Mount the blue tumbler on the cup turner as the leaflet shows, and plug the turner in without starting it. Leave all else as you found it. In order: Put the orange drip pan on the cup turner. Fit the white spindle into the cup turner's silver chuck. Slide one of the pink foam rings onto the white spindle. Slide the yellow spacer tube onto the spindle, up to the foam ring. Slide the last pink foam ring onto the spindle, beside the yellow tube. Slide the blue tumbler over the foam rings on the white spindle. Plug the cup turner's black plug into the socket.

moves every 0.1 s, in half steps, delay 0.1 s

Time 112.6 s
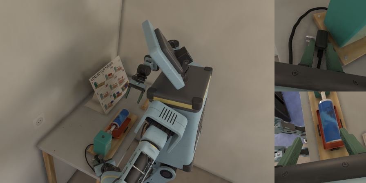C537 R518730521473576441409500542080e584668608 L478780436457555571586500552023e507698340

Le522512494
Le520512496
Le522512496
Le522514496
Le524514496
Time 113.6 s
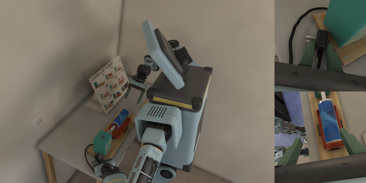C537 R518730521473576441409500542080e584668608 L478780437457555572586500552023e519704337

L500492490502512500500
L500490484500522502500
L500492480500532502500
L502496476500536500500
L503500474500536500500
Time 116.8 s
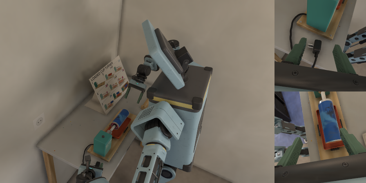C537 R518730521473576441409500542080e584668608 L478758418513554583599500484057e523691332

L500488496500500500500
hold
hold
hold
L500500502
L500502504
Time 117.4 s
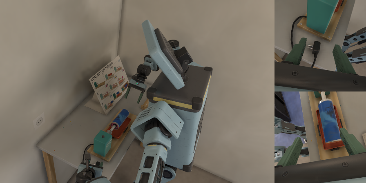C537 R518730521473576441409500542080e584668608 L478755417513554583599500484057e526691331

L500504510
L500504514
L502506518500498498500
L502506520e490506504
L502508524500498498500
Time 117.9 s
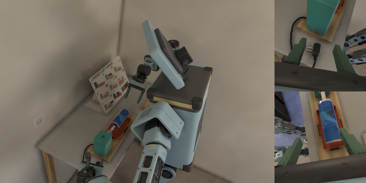C537 R518730521473576441409500542080e584668608 L478756420513554583599499485057e524691331

L505508526
L505510528498496498500
L505510528
L507510528500496500500
L509510528498496498500
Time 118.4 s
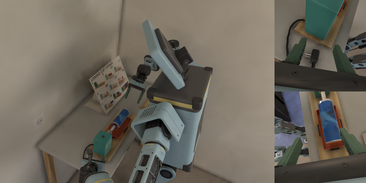C537 R518730521473576441409500542080e584668608 L479759428512555583599498488057e518691333

L509510528498494498500
L509508526498494500500e478492506
L508510522496492498500e474482505
L508510518496492498500e474480505
L508508514496492500500e480484504
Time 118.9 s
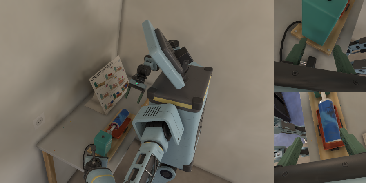C537 R518730521473576441409500542080e584668608 L482761435507557582600496494057e512688335

L508508510496490500500e482482504
L508508504496488498500e482478504
L506506498496486498500e486474502
L504506494494486500500
L502504490494486502500
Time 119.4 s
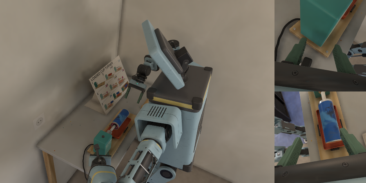C537 R518730521473576441409500542080e584668608 L484763436499560580600495505057e508683336

L502504486496484500500
L502502482496482500500
L500500478496480500500
L497498474496480500500e498466498
Re500496500 L497496472498480502500e510474494
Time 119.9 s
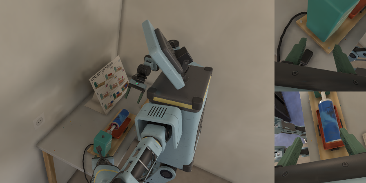C537 R518730521473576441409500542080e584668608 L484764432487563576598496520057e506677336

L497494470498480502500e512478490
L495492466498474502500e514476490
Re502498502 L495488462498472504500e520470492
L497492466498478502500e516476494
L499494470500480500500e516482496
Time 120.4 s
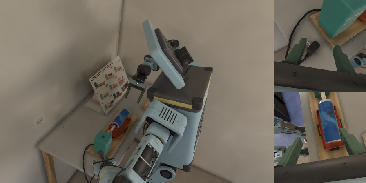C537 R518730521472576441409500542080e584668608 L483762424470564571592499539057e509670334

L497490472502480502500e518484494
L498492476502482502500e516488494
L500490476500482502500e514486496
L500492478500484502500e512490498
L500492482502486502500e514492496
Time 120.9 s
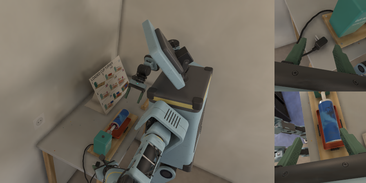C537 R518730521473576441409500542080e584668608 L482759417457563564583500556057e514665333

L500492484502488502500e514494496
L500494486502490500500e510494498
L500496490502492500500e508496498
L500498494500494500500e506498498
L500498496500496500500
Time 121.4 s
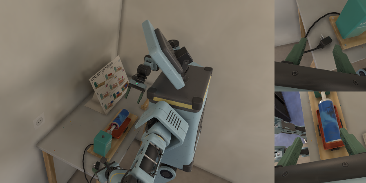C537 R518730521473576441409500542080e584668608 L482758413450562560577500564057e517664332

L500500496500498500500
hold
L500500500
hold
hold
L502502508502492504500
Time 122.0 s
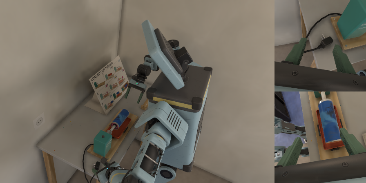C537 R518730521473576441409500542080e584668608 L482757412448562559575500566057e517663332

L506506518506480508500
L508510522506472512500
L508510522506470512500
L510510522506468512500
L510510524506468514500
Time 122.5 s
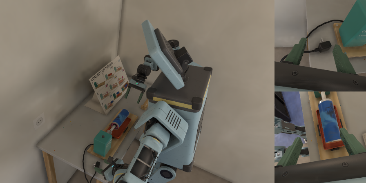C537 R518730521473576441409500542080e584668608 L484759417430553548557502582057e509680335

L510510522506470514500
L510510520506470512500
L510508520506468512500
L510508522506468512500
L510508522506470514500
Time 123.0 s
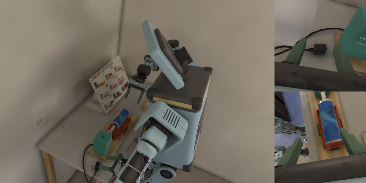C537 R518730521473576441409500542080e584668608 L487762423413541527531502595057e504707346

L512508520506470514500
L510506514506476510500
hold
hold
hold
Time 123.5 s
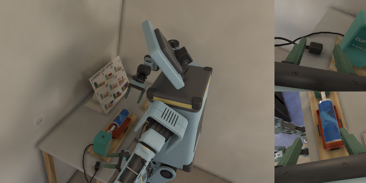C537 R518730521473576441409500542080e584668608 L489763426407534514515500599057e505721354

L496504500
L474520503
L452538503
L452540503
L466538501
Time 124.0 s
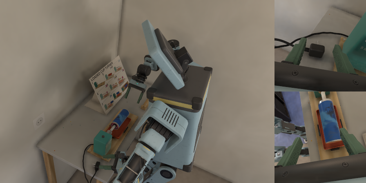C537 R518730521473576441409500542080e584668608 L483769427407534515515500599057e504720355

L478534502
L484528502
L492516502
hold
L500500500
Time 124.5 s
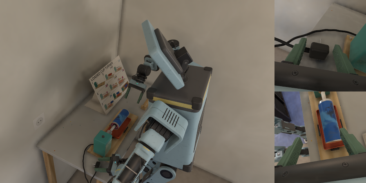C537 R518730521473576441409500542080e584668608 L478776427407534515515500599057e503721356

hold
L500500500500500500460
L500500500500500500460
L500500500500500500460
L500500500500500500460
hold
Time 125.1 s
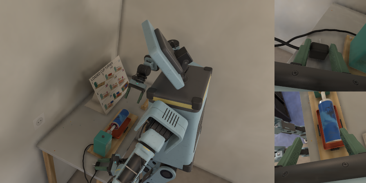C537 R518730521473576441409500542080e584668608 L478776427407534515515500599039e503721356

hold
L500482500
L498464500502500498500
L484448502510500496500
L468444505520502496500
L452462507528504493500
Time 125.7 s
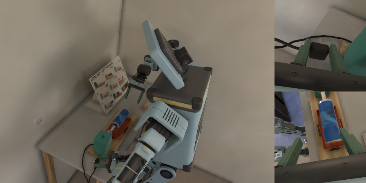C537 R518730521473576441409500542080e584668608 L474766428408535518516492598039e501714352

L440482511534506491500
L434496511536506491500
L432502511536504491500e486464490
L432502513534504489500
L434500517534506489500
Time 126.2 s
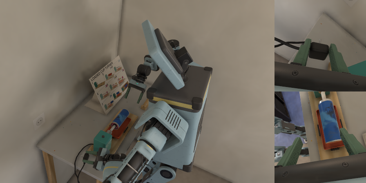C537 R518730521473576441409500542080e584668608 L457764431412535533518459590039e498704348

L436498519536506489500
L436494519536506491500
L436492523536504491500
L437488527536504489500
L439484529536506489500
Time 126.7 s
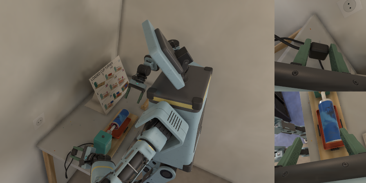C537 R518730521473576441409500542080e584668608 L439763438418529548516430570039e495702349

L443482529534506491500
L445480533534504491500
L445478535536504489500e480510522
L445476533536504489500
L445476533536506489500
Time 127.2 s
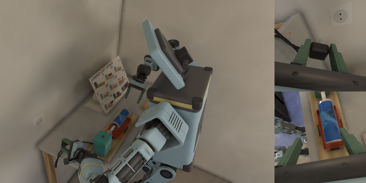C537 R518730521473576441409500542080e584668608 L425758446422520559512412546039e492704353

L445476533536506489500
L443476531536504491500
L441476529536504489500
L441480527536504489500e477518540
L433484529532504491500
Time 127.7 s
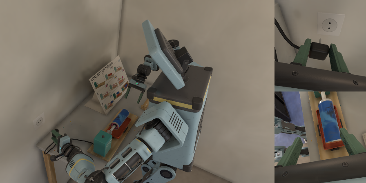C537 R518730521473576441409500542080e584668608 L408752455427505568503401511039e487711363

L431488531524502494500
L456494519512500496500
L486498506504500498500
hold
hold
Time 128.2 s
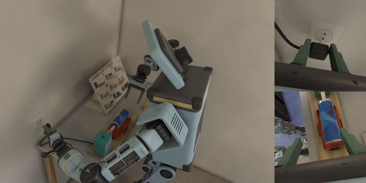C537 R518730521473576441409500542080e584668608 L398750460428500569500400501039e483713371

hold
L490490510502500500500
L480480520
L478484518
L482496510
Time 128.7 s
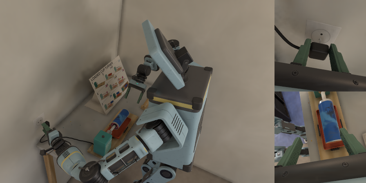C537 R518730521473576441409500542080e584668608 L395747462428500569500400500039e481713373

L486500506
L488500504
L490500504
L490498504
L490498504
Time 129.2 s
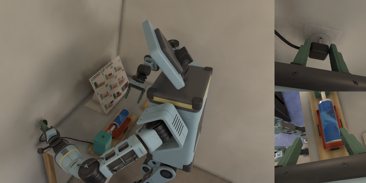C537 R518730521473576441409500542080e584668608 L392747464428500569500400500039e479713377

L490498504
hold
hold
hold
L490500504
L482500508
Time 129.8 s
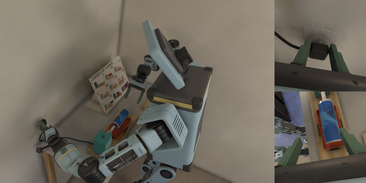C537 R518730521473576441409500542080e584668608 L390747464428500569500400500039e478712379

L476498510500496500500
L476498510
L476500510500496500500
L470500513500494500500
L468500513500492500500
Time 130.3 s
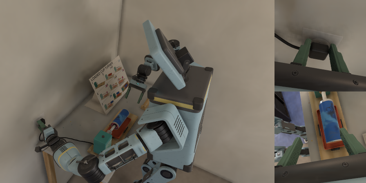C537 R519730521473576441409500542080e584668608 L388747466427500569500400500039e477713382

L472500513
hold
L472500511
L482500506500496500500
L490500502500498500500
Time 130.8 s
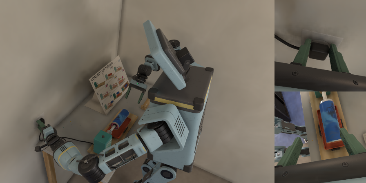C537 R519730521472576441409500542080e584668608 L387747466427500568500400500039e477713382

L498500500500500500500
L504500498500502500500
L506500498
hold
hold
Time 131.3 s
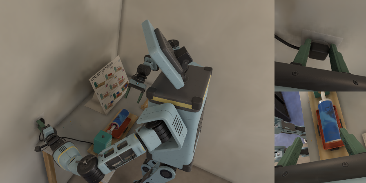C537 R518730521473576441409500542080e584668608 L387747466427500568500400500039e477713381

L506500498500502500521
hold
hold
hold
L508500496
L526500483
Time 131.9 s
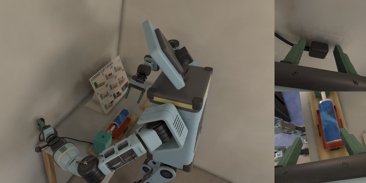C537 R518730521473576441409500542080e584668608 L388747465427500569500400500060e478713379

L539500475
L543498471
L547494469
L555488463
L561486461e529474439
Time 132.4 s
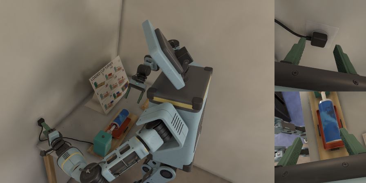C537 R518730521473576441409500542080e584668608 L400747458427500569500400500060e485711366

L563484459
L549488469
L522494488
hold
L498500502
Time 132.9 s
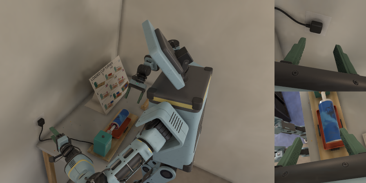C537 R518730521473576441409500542080e584668608 L411744450427500569500400500060e489707357

L500500500
hold
hold
hold
hold
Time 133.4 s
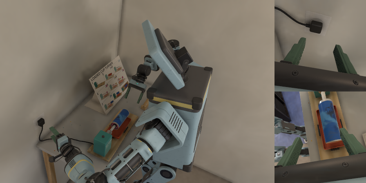C537 R518730521473576441409500542080e584668608 L411744450427500569500400500060e489707357

hold
hold
hold
hold
hold
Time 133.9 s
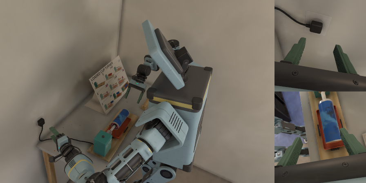C537 R518730521473576441409500542080e584668608 L411744450427500569500400500060e489707357

done
